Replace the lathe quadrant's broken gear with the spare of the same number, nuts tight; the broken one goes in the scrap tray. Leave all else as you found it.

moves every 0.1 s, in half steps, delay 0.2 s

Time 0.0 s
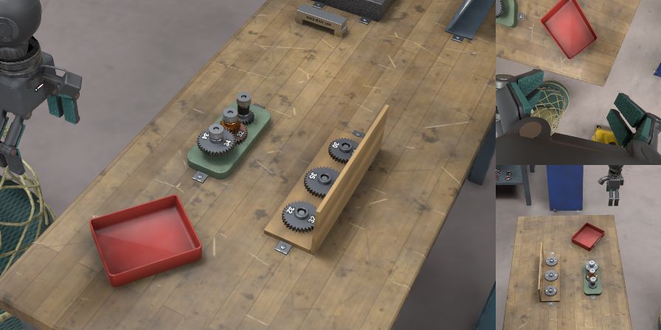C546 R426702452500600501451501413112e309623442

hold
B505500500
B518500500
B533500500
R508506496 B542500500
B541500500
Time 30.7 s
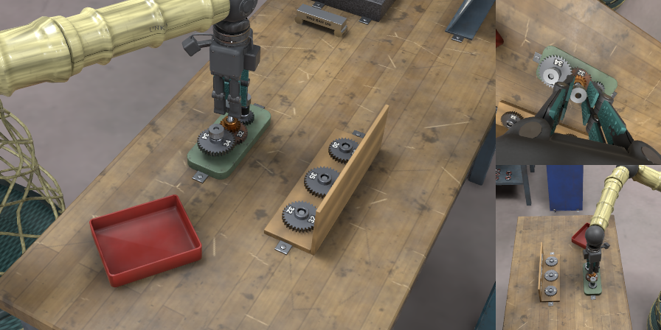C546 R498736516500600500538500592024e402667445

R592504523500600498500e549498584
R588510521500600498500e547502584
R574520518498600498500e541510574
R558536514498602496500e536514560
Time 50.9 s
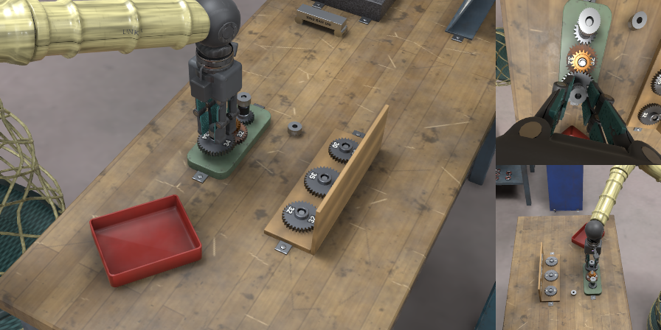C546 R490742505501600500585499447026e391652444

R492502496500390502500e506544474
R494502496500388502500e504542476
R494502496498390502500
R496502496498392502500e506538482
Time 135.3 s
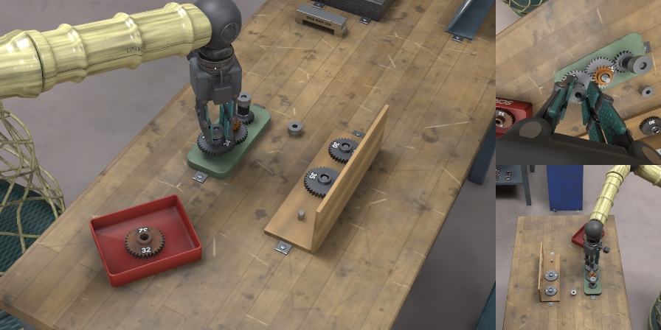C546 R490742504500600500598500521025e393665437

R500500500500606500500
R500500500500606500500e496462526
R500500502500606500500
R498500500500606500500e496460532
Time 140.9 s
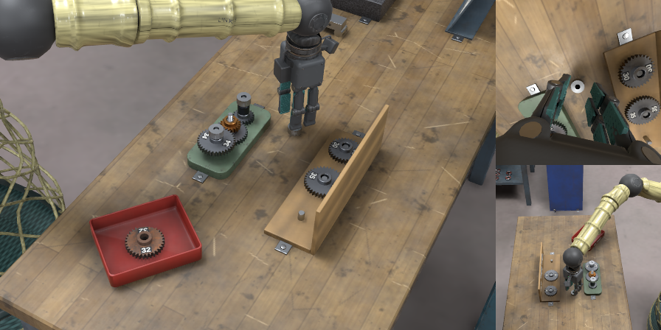C546 R528748523500600500539500408038e420668477

R498540502
R498544502e506520494
R500530502e504516494
R500516500e502510496
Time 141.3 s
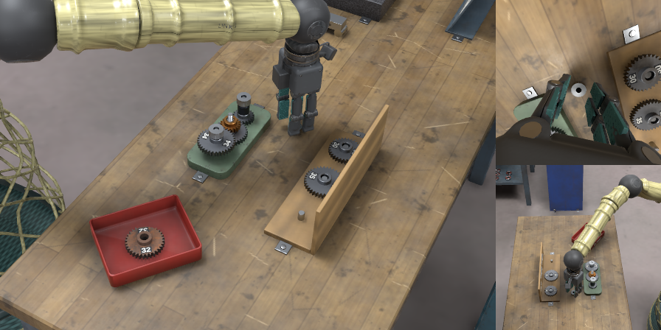C546 R528754523500600500539500408038e421669477

R500506500500500498462
R500502500
hold
hold
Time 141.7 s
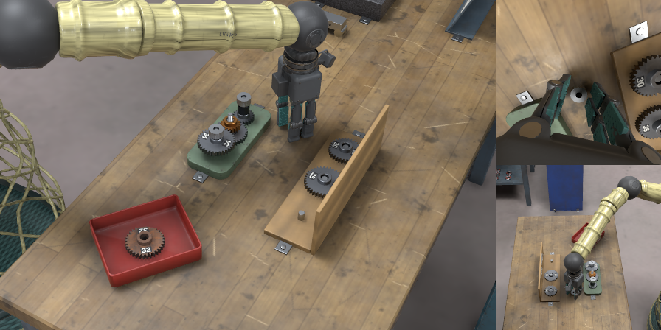C546 R528757523500600500539500408034e421671476

hold
hold
R500466502500462502500
R498434502500424502500e494492492
R496416500500406500500e490488486
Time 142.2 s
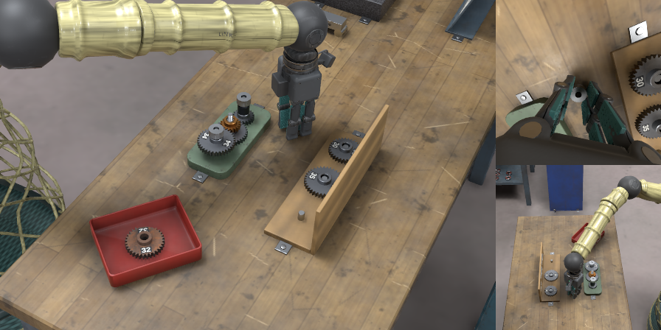C546 R528757523501600500538500408024e421671476

R492418498500402500500e488488484
R482428494500400500500e484486474
R468444492500398502500e478488464
R452460488500398502500e472488450
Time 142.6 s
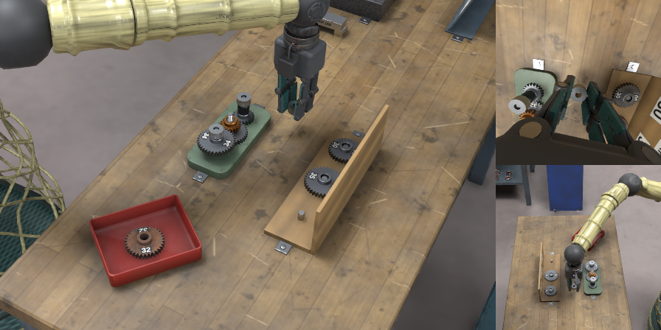C546 R527741523500600500586500449024e419669474

R438474484500398502500e464492436
R426486482500398500500e459496426
R416496479500398502500e455506420
R414500479500398502500e455510422
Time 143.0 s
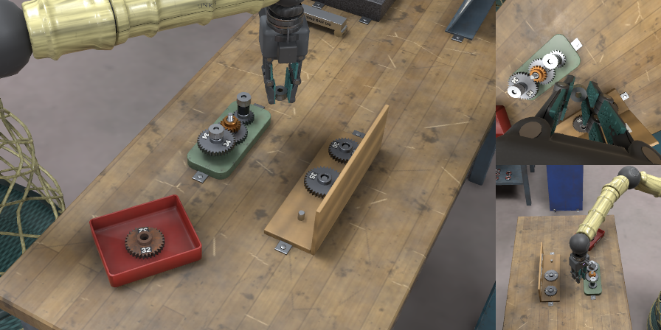C546 R518732520500600500598500522024e413666463

R420506481500400502500e458514430
R444522488500412504500e474526448
R470538494500428504500e494536468
R492534498500456502500
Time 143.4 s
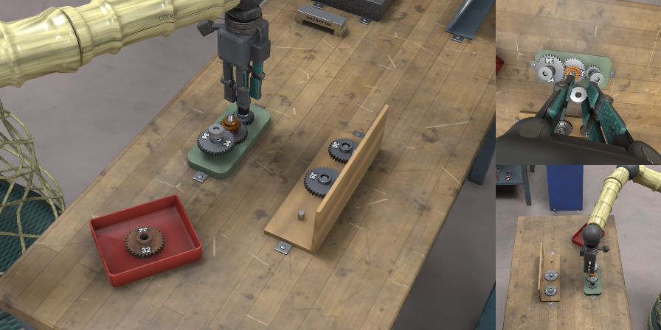C546 R500732516501600499556500583024e403667446

R500512500
hold
hold
hold
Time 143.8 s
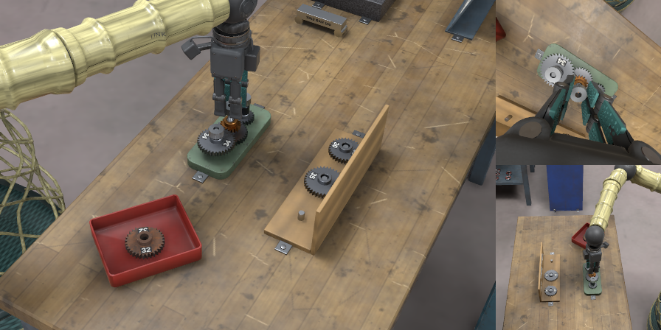C546 R496737515500600500524500597024e402672442

R500506500
R498508502
R500510502
R500510500
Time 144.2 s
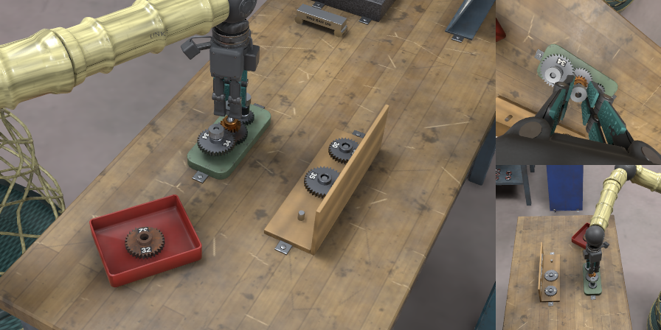C546 R496738515500600500525500597024e402672442

R500512500
R500510500
R500510500
R500510500
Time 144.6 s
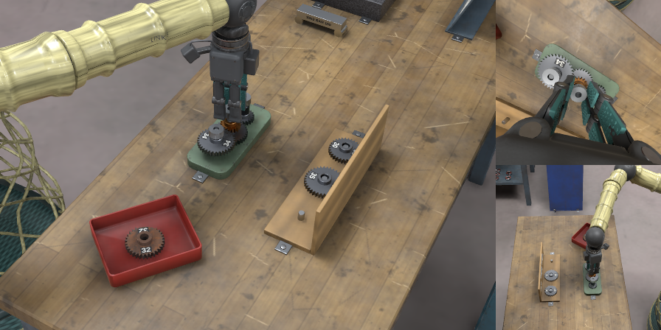C546 R496740515500600500525500597024e402673442

hold
R500500500
hold
hold
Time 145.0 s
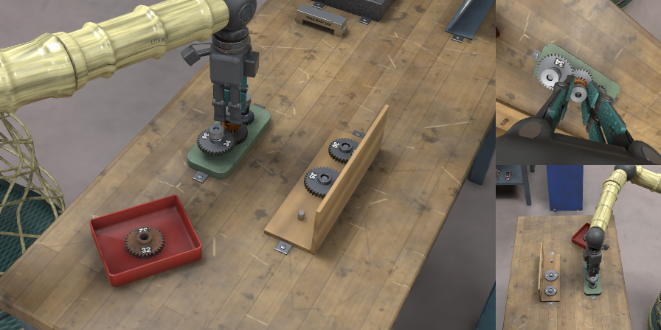C546 R496741515500600500525500597024e403674442

hold
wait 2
R498500502500542502500
R498500502500586500500e496476510
R498500502500604500500
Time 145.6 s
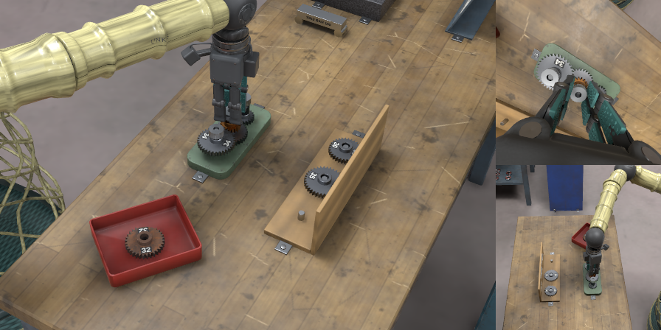C546 R496741515500600500525500597024e402673442

R498502502500604500500e496470514
R498502502500606500500
R500502502500610500500e494466518
R500502502500610500500
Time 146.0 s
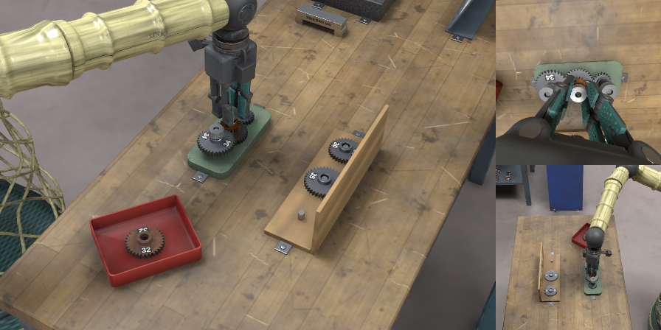C546 R496741515500600500581500559024e402667445

R498502502500610500500e494462522
R498502502500610500500
R498502502500610500500e494460528
R498502502498610500500
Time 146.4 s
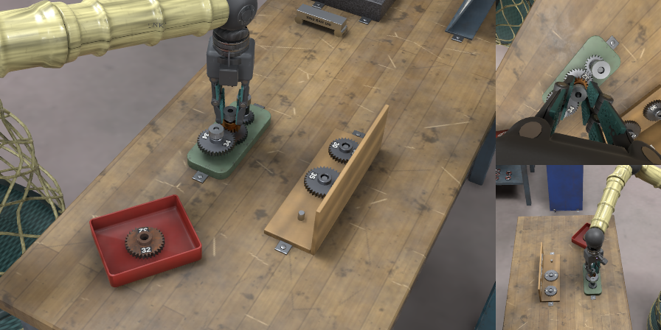C546 R496741515500600500598500482024e400659449

R498502502500610500500e494458532
R498502502500610500500
R498502502498610500500e494458540
R498502502498610500500
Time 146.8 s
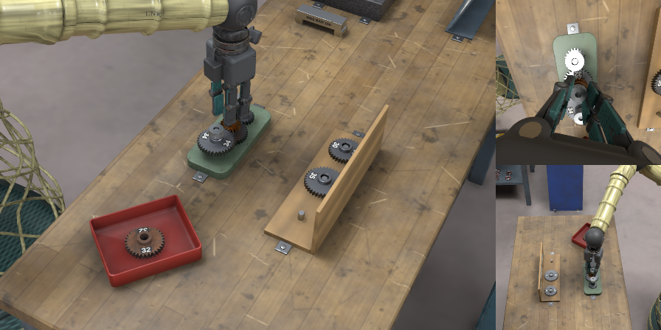C546 R496741516500600501554500416024e399650455

R498502502500610500500e494456548
R498502502498610500500
R498502502498610500500e494456558
R498502502498610500500
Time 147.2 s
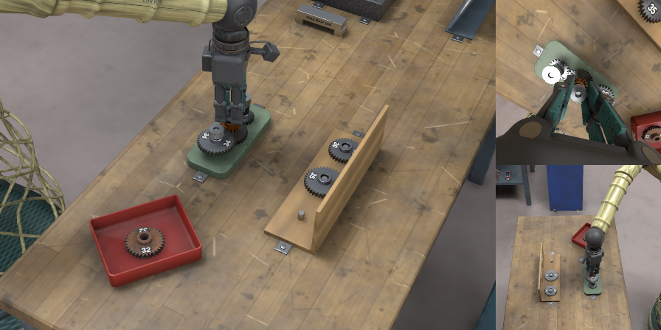C546 R496741516500600501475501403024e397641464

R498500502498610500500e496460566
R498500502498610500500
R498500502500610500500
R498500502498610500500e495468578
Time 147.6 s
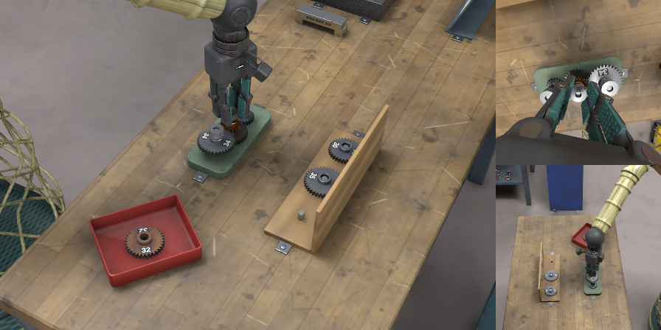C546 R496741516500600500412500452024e396632477

R500500502498606500500
R500500500498574500500
R500500502498530500500
hold
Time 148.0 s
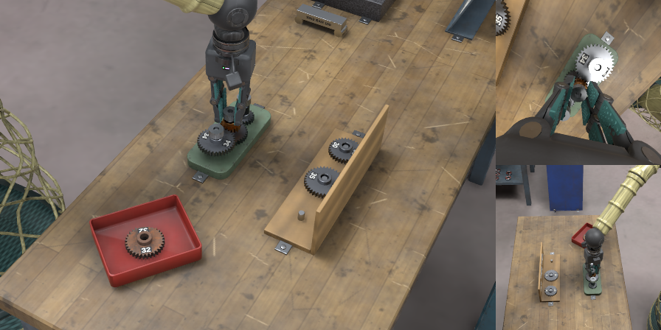C546 R496741516500600501405500530024e395625493

hold
hold
R500500500500500500510
hold
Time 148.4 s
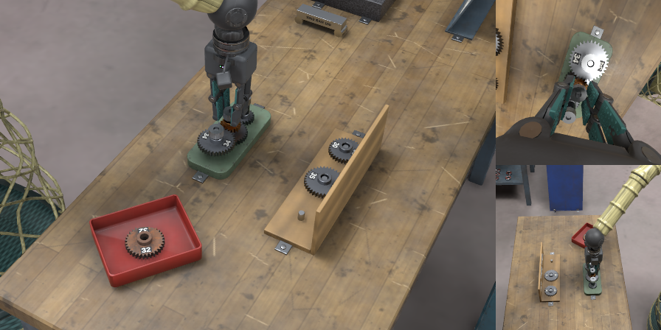C546 R496741516500600500409500542024e395624496

hold
hold
R498498502500496500500
R498492502500460500500e498506468
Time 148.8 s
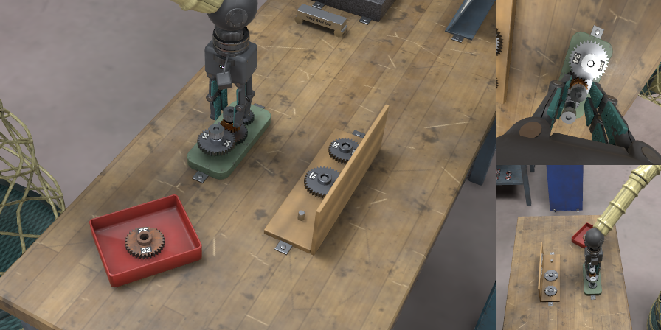C546 R497741516500600500410500543034e395624496

R500482500500414500500e498518434
R502484498500386500500e501528418
R500494498500380502500e505536418
R500500502500380502500
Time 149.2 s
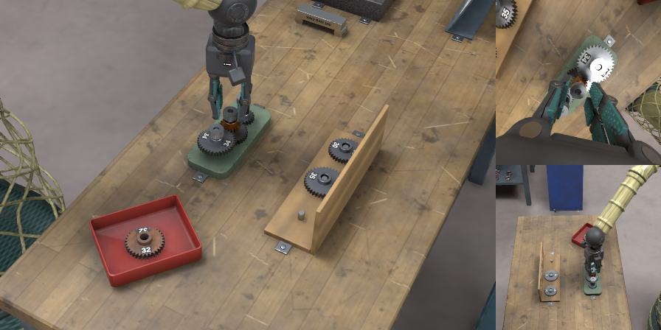C546 R496739516500600500400500502034e394625489

R500500502500380502500e508544428
R500500500502380500500
R500500498502382500500e508548434
R500502500500382502500
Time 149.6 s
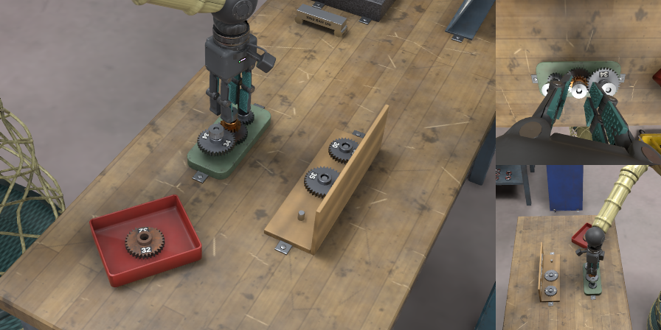C546 R496738516500600500436499423034e396634473

R500502502500384500500e510550450
R500500502500386500500
R500500500500386500500e508548456
R500500502500388502500
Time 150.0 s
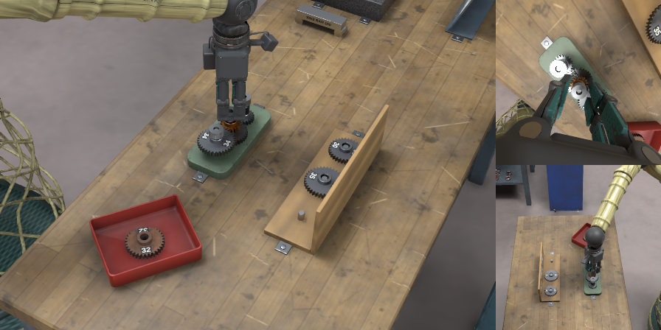C546 R496739516500600500518500402034e397644461

R500502500500390502500e510546466
R500500500500390500500
R500500500502390500500e506544470
R500500502500392500500e508546472
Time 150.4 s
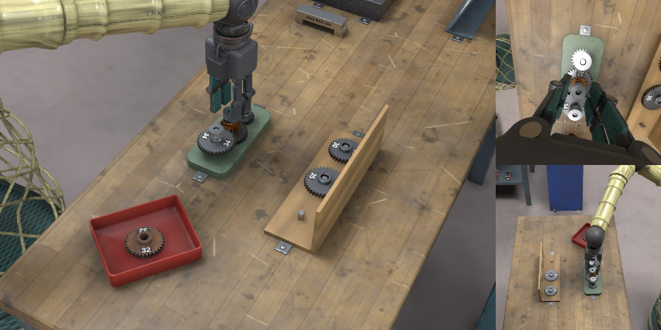C546 R497739516500600500585500447034e399653453

R500502502500392500500
R500500500500390500500e506536480
R498500500500390502500
R500500500500392500500e508538484
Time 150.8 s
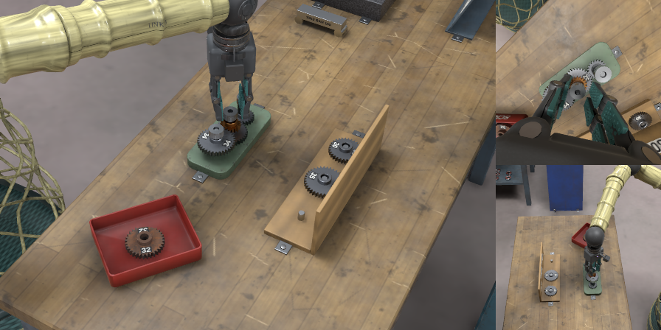C546 R497739516500600500597500525034e401662447

R500508502500392500500
R500516500500392500500e510544484
R498516500500418500500
R500508500500462500500
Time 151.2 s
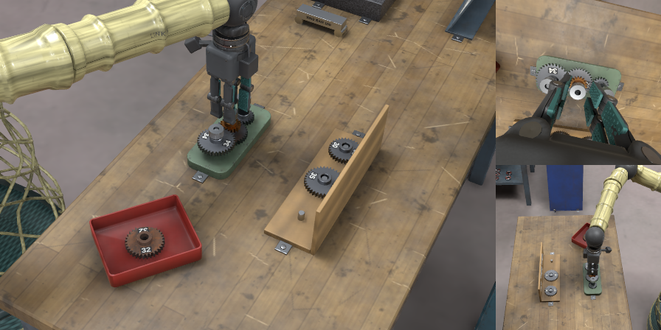C546 R496740515500600500549500587034e402670443

hold
hold
R500500500500500500485
hold
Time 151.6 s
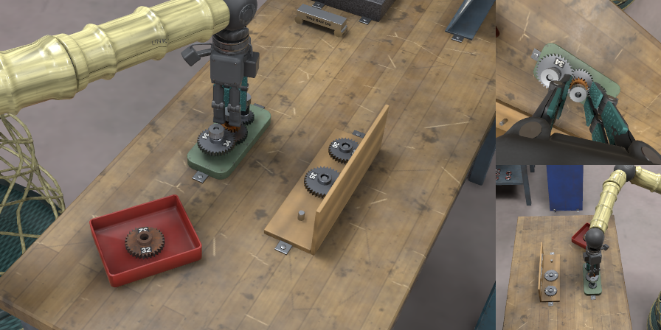C546 R496741515500600500524500597034e403674442

hold
hold
hold
R498500502500528500500
R498500502500570500490e498482508
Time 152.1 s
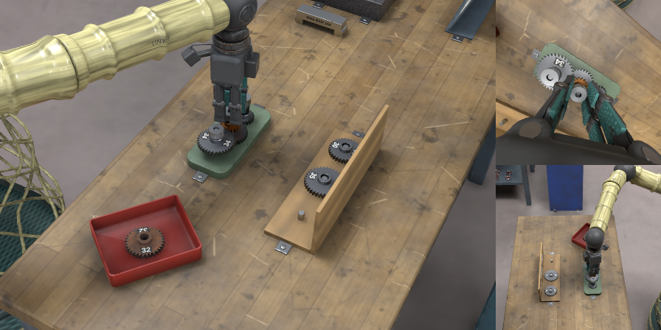C546 R497741515500600500524500597025e403674442

R500500502500596500500
R500500502500604500500e496472512
R500500502500606500500
R500500502500608500500e494466516
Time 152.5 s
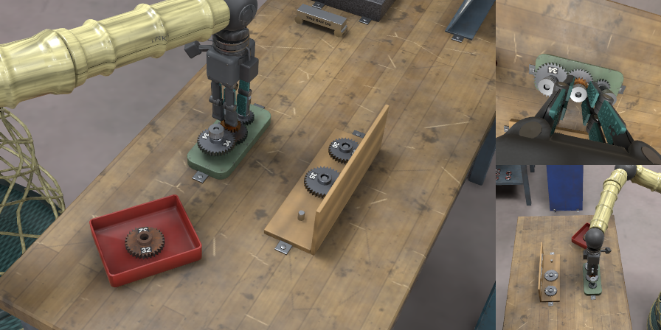C546 R497741515500600500562500579025e402671443

R500500502500610500500
R500500502500610500500e494464520
R500500502498610500500
R500500502498610500500e494462526
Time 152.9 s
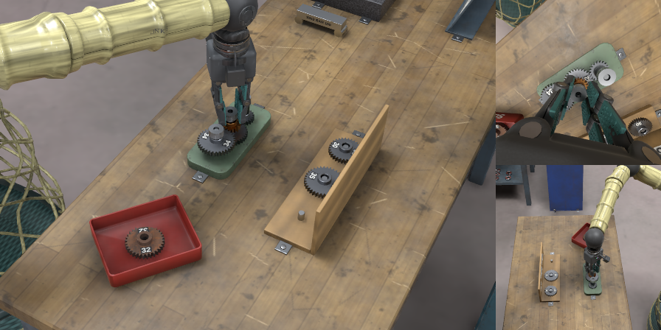C546 R496741515500600500599500510024e401663447

R500500502498610500500
R500500502498610500500e494458532
R500500502498610500500
R500500502498610500500e492456536
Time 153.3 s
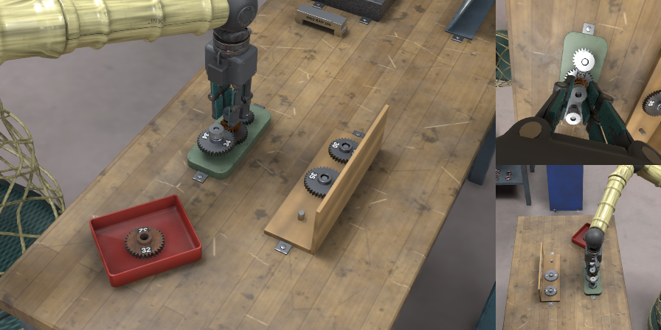C546 R496741515500600500576501434024e400655452

R500500502498610500500
R500500502498610500500e494456546
R500500502498610500500
R500500502498610500500e494456554
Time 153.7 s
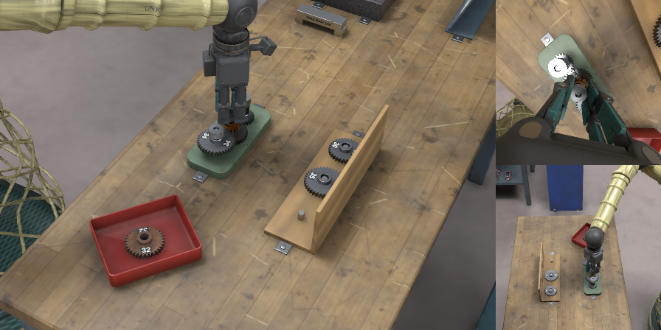C546 R496741516500600501504501400024e398646460

R500500502498610500500
R500500502498610500500e494458562
R500500502498610500500
R500500502498610500500e496462570
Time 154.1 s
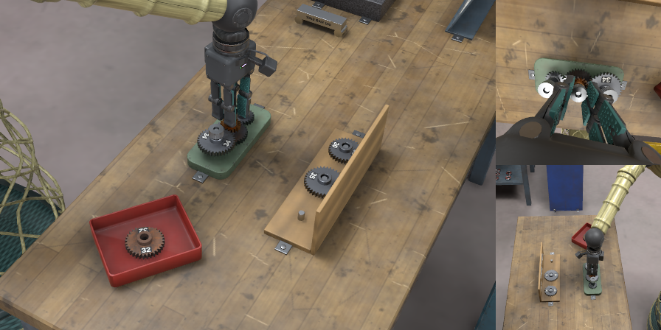C546 R496742516500600501430500429024e397636471

R500500502498610500500
R500500502498610500500e495468576
R500498502498590500500
R500498502498546500500
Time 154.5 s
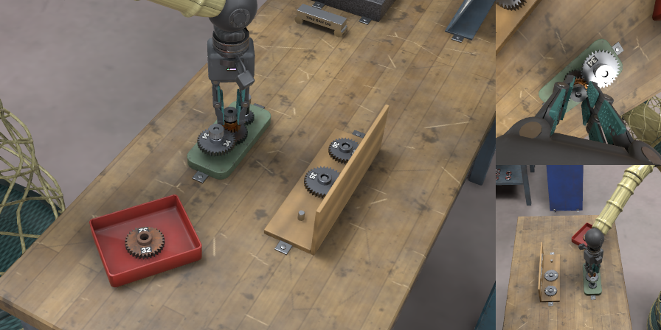C546 R496742516500600501400500503024e395628485

hold
hold
R500498500500500500510
R500496502500492500500
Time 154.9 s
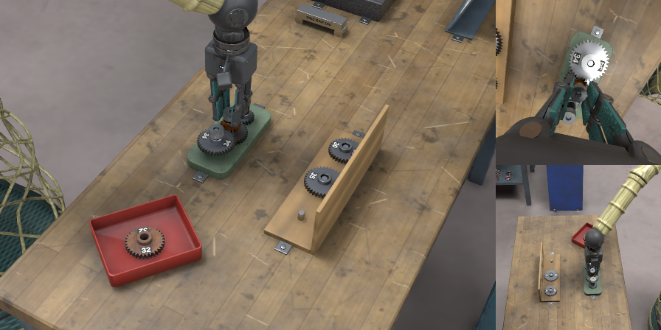C546 R497742516500600500410500543024e395625494

R500488502500450500500
R500482500500406500500e496520430
R500486496500384500500e501532414
R500496498500380502500e505540418
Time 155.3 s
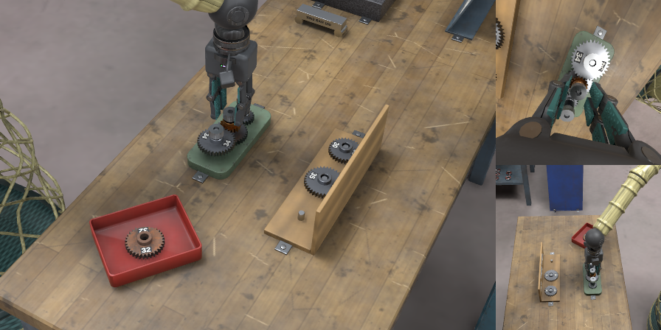C546 R497741517500600500404500529035e395625491

R500500502500380502500
R500500502502380502500e508544430
R500500500502382500500e508546434
R500502498500384500500e508548440
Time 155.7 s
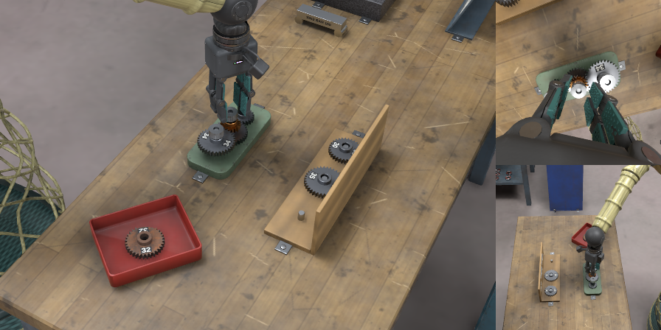C546 R497739516500600500417499445035e396633474

R500502500500386500500
R500500502500386500500e508548452
R498500502500386502500
R500500500500386502500e508548460
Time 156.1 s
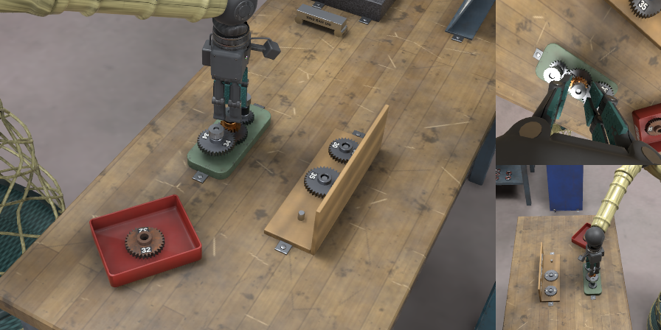C546 R497739516500600500488500401035e397643462

R500500500500388500500
R500502500502390500500e508546466
R500500502500392502500
R500500502500392500500e508542474
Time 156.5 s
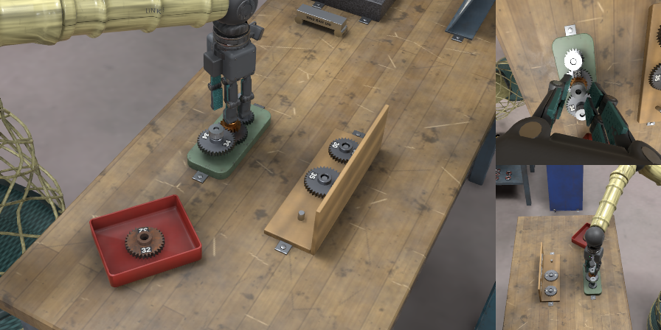C546 R497739516500600500566500425035e399653453

R500500502500390500500
R498500500500390500500e506542476
R500500500500392500500
R500502500500392502500e508540482
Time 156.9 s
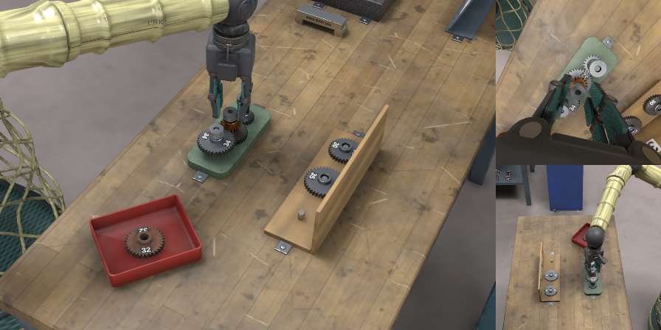C546 R496739516500600500600500497035e400661447

R500500502500390502500
R500510500502390500500e508540484
R500518500502392500500e508544484
R500518500500424500500e506534488
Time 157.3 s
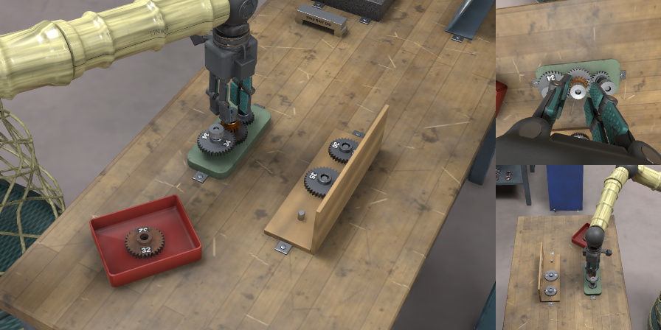C546 R496739515500600500571501570035e402669444

R500508500500468500500e502512496
hold
R498498500500500500500
R500500500500500500484
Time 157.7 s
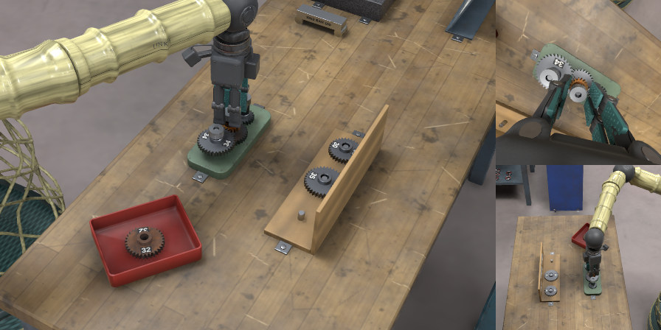C546 R497742515500600500525500597035e403676441

hold
hold
hold
hold
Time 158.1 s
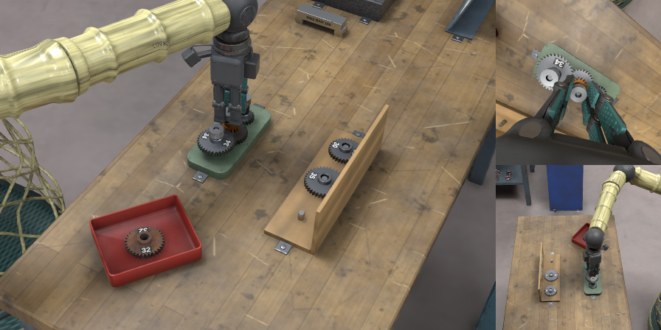C546 R496742515500600500524500597025e403676441

R500500502500530500500
R500500502500574500490e498480508
R500500502500598500500
R500500502498604500500e496472512
R500500502498606500500
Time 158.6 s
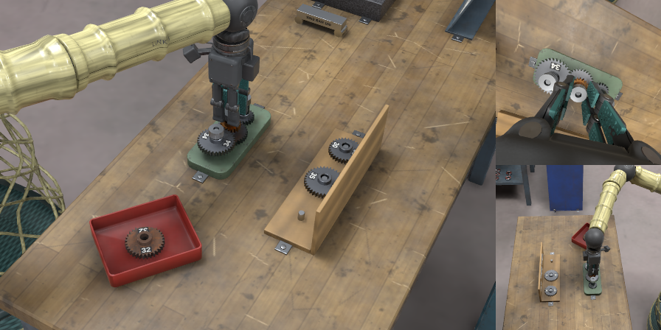C546 R496742515500600500548500588025e403674442

R500500502500608500500e494466516
R500500502500610500500
R500500502500610500500e496462522
R500500502498610500500e496464522
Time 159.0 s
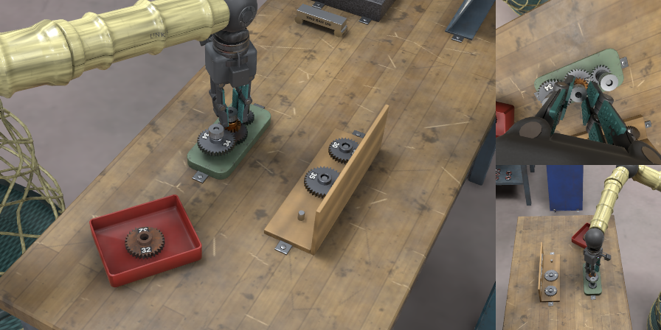C546 R496742515500600500596500528025e401667445

R500500502500610500500
R500500502500610500500e494460528
R500500502498610500500
R500500502498610500500e494458532
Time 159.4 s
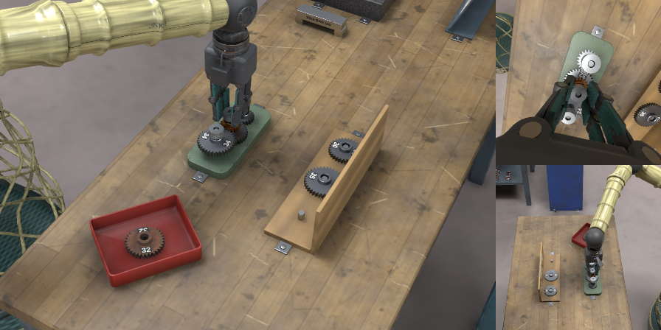C546 R496742515500600501586500449025e400658450

R500500502500610500500
R500500502500610500500e494456540
R500500502498610500500e494456544
R500500502498610500500
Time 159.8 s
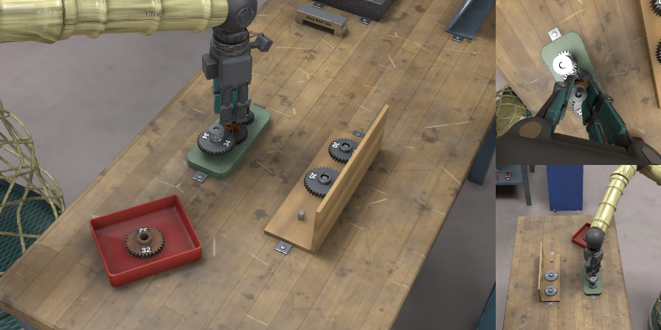C546 R496742516500600501522501402025e399649456

R500500502498610500500e494456552
R500500502498610500500
R500500502498610500500e494458560
R500500502498610500500
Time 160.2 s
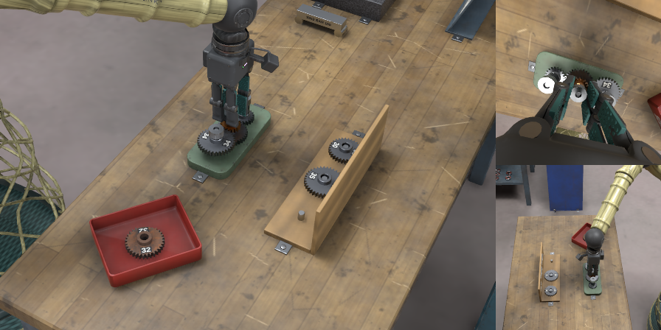C546 R496742516500600501444500417025e397640466

R500500502498610500500e496460568
R500500502498610500500
R500500502498610500500e495466576
R500500502498584500500
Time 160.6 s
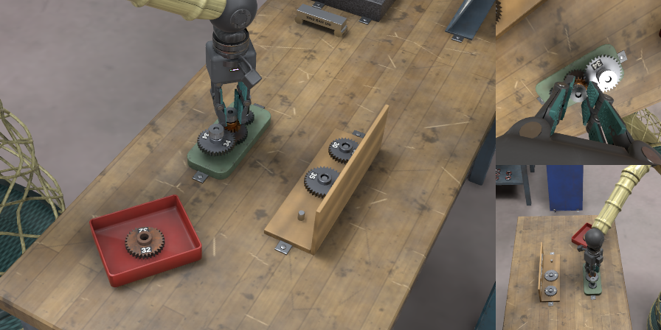C546 R496742516500600501401500485025e396631479

R500498502498542500500
hold
hold
R500498502500498500510
